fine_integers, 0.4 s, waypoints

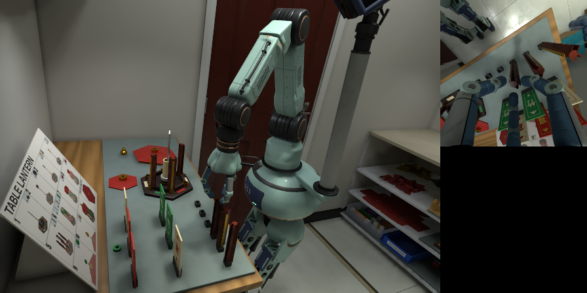R 351 220 172, 1 1 -100, 87 49 1, 29, tips 0 -23 146, 20 11 146, -20 11 147. Base. Camera 664 823 626, -40 -82 -40, -92 38 13
35069,21960,17169,15838,27100,184,2918,0,-2264,14631,1956,1119,14649,-1953,1136,14678,0,0,0

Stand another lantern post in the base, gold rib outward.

35069,21960,15369,15834,27095,204,2970,0,-2282,14613,2018,1140,14563,-1924,1127,14606,2,26,1
